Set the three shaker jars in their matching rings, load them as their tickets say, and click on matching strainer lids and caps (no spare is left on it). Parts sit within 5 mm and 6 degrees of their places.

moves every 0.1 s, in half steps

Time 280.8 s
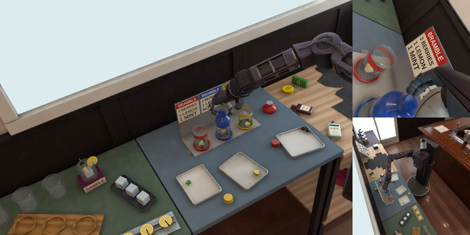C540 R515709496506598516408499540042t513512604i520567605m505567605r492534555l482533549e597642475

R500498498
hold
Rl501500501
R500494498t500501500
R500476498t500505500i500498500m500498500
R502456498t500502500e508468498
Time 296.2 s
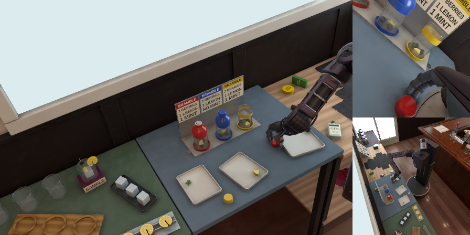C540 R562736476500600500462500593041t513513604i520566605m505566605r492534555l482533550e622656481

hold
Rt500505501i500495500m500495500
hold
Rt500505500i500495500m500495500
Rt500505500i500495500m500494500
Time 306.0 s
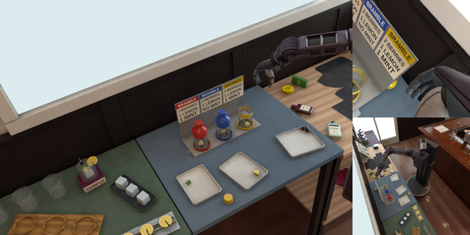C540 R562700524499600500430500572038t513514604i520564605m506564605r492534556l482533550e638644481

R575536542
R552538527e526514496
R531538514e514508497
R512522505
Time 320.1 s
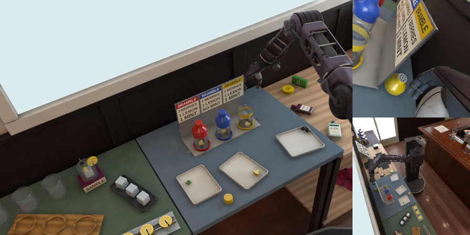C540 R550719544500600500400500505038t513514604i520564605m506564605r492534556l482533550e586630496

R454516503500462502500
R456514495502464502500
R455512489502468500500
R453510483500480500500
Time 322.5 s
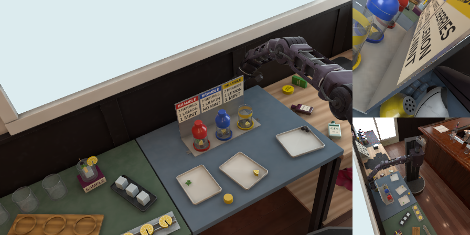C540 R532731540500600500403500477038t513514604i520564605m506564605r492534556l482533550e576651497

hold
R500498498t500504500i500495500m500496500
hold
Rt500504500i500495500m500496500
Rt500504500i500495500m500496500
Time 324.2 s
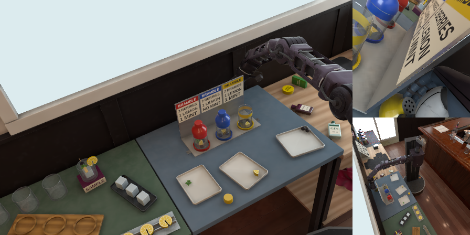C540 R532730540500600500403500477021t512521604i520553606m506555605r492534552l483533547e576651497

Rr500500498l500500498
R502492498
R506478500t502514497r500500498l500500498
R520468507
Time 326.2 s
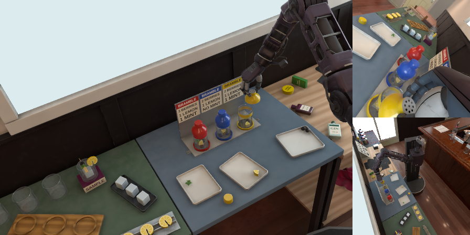C540 R545701511500600500407500464021t513521605i520553605m505554605r491535547l482535542e580605483

R460520472
R477520485
R490510493t501514496m500495498r500501500
hold
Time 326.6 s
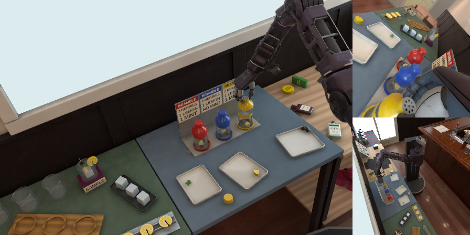C540 R539704508500600500407500464021t513521605i520553605m505554605r491535547l482535542e579607484

hold
hold
R498502498502500502500
R496506496506500502500
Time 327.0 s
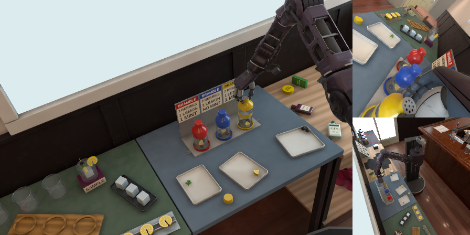C540 R539705507500600500407500464021t513521604i520554605m505554605r491536547l482535542e579607484

R496508496508500500500
R498508496506500500500
R500510498
R500512498
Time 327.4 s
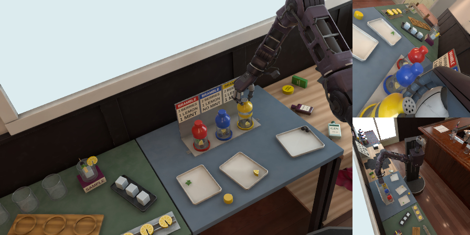C540 R538706507500600504407501464021t513521604i520554605m505554605r491536547l482535542e580608485

R500512498
R500512498
R500510498
R500510498
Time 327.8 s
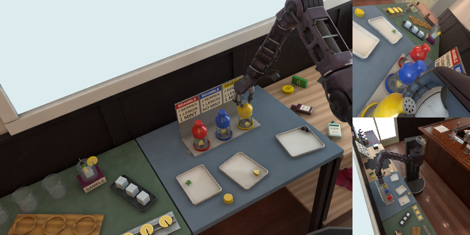C540 R538709507500600504407501464020t513521604i520554605m505554605r491536547l482535542e580610486

R500510498
R500514498
R502518498
R502520498
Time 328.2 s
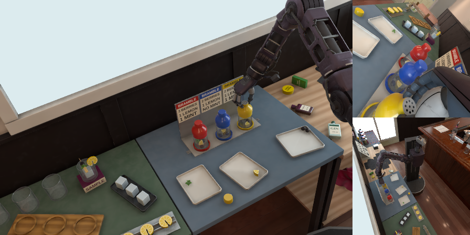C540 R538710507499600504407500464021t513520604i520553605m505553604r491536547l482535542e580611487

R502524500
R502530500t501508499i499496500m500499501r500500501l500499501
R502534500
R496502502500500500500r500499502l501499502
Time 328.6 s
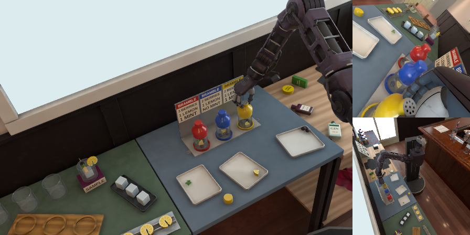C540 R538710507498600504407499464021t512519604i520552605m505553603r491536547l481535543e580612488

R500502502500500498500
Ri499496498m500498499r500499502l501500502
Rt500510498i499495498m500497499l500500501
hold
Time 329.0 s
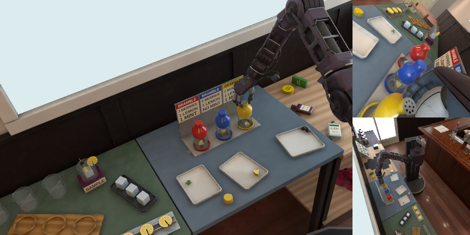C540 R538710507498600504407500464022t513519604i520553605m505554604r491535550l482534545e580611487

Rt501512497i499494498m500495498r500501499l500500499
hold
R502504496500498498500t501514497i499493498m500494498r500501498l500501498
R502502496
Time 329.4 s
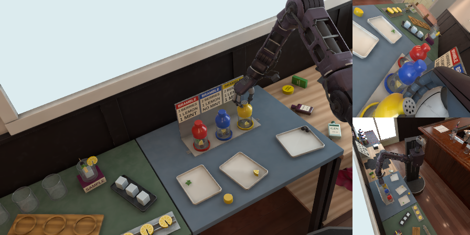C540 R538710507498600504407500464021t512519604i520553605m505554604r492536549l482534544e580611487

hold
R500502498502500498500
hold
hold
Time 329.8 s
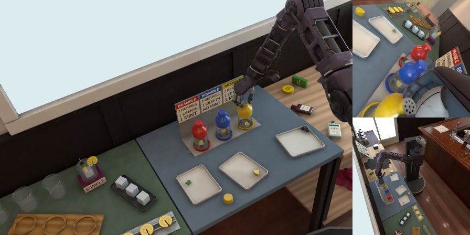C540 R538710507499600505407501464021t512520604i520553605m505554604r492536548l481535543e580610487

hold
hold
hold
hold
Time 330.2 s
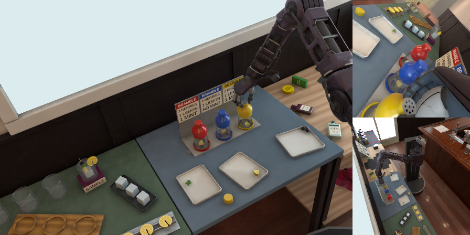C540 R538710507499600505407501464021t512520604i520553605m505554604r492536548l481535543e580610487

hold
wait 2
Rt501511498i499494499m500495498r500500499
R500500498t500504499i500498499m500498499
Rt500499500i500501500m500501500r500500501
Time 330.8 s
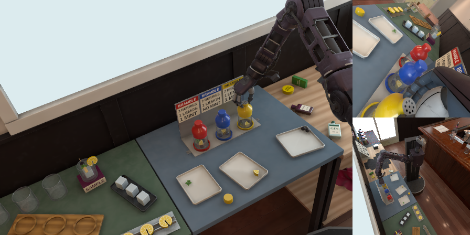C540 R538710507499600505407501464021t512519604i520553605m505554604r492536547l481535543e580610487

Rt500497500i500503500m500503500r500500501
Rt500495500i500505500m500506500
Rt500493500i500511500m500509501r500500502l500500502
Rt500497500i500509500l501498504
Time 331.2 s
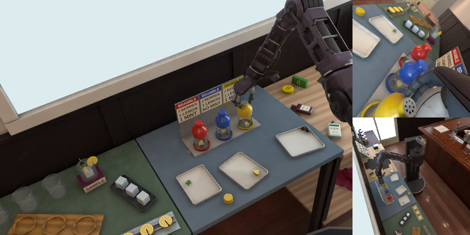C540 R538710507500600505407501464036t512513604i520561605m505561605r492536549l481535544e580610487

Rm500505501r500498504l500499503
Rr500499503l501499504
Rl500499503
Rr500500502
hold
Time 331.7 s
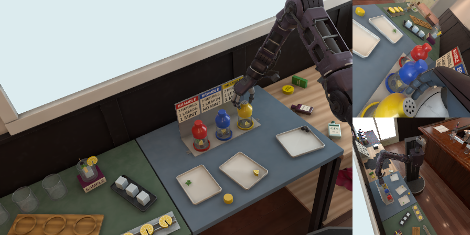C540 R538710507500600505407501464039t512513604i520565605m505564605r492534553l482533549e580610487

Rr500500502l501500501
hold
Rr500500501
R500496498t500499500i500502500m500502500
R500478498r500499501
R500454498
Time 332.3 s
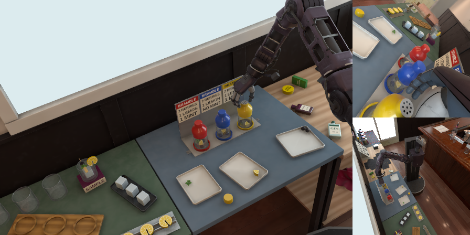C540 R538708507500600505407501464040t512513604i520566605m505566606r492534555l482533550e580609486

R500428496
R497416486498498500500
R487434453498496500500
R477466417498494500500
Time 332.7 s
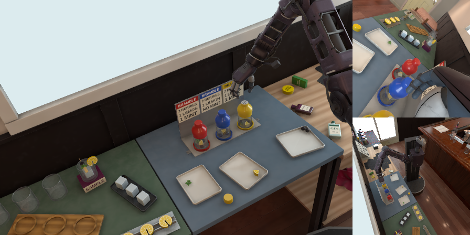C540 R537694503499600504407501463041t512513604i520566605m505566606r492534556l482533550e580598477

R470490400498494500500
R468502396498494500500
R470508396498492498500
R472510396498492500500
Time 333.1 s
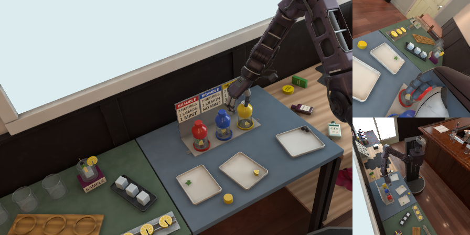C540 R530694480500600503409501457041t512513604i520566605m505566606r492534556l482533550e580594473

R470514396498494500500
R470518398498494500500
R470522398498494500500
R472526398498494500500
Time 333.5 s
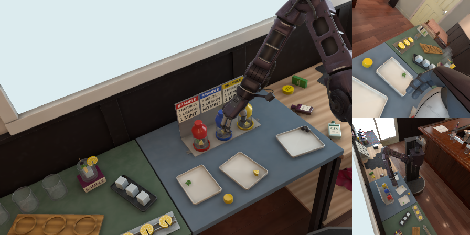C540 R523698458500600502411501454041t512513604i520566605m505566606r492534556l482533550e581599479

R472530402498492500500
R472532402498492500500
R470538404498494500500
R470544404498494500500
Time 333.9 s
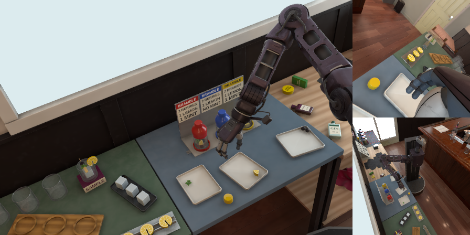C540 R517704440500600501414501449041t512513604i520566605m505566606r492534556l482533550e576624492

R472552410498494500500
R475560419e468730500
R480570431e476702473
R484576437
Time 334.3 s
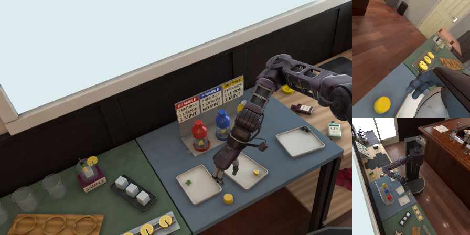C540 R511718422500600500415500447041t512513604i520566605m505566606r492534556l482533550e568666492

R491568458
R497554478
R500530492
R502510498
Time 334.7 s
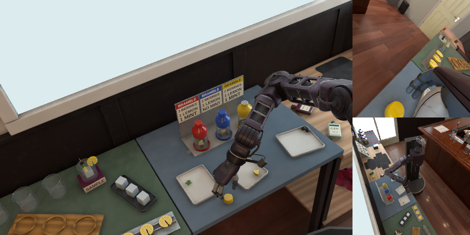C540 R510728418500600500415500447041t512513604i520566605m505566606r492534556l482533550e567679487

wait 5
R500500500
hold
hold
hold
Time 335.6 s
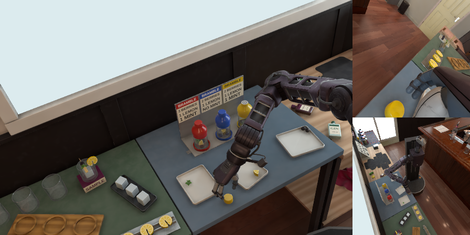C540 R510728419500600500415500447041t512513604i520566605m505566606r492534556l482533550e567679487

R502520498
R504538496500498500500
R502540496
R502530498
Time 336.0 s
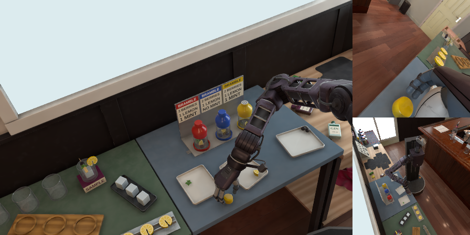C540 R511735418500600500416500446041t512513604i520566605m505566606r492534556l482533550e568682486

R502516498
hold
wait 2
Rt500505500i500495500m500495500
hold
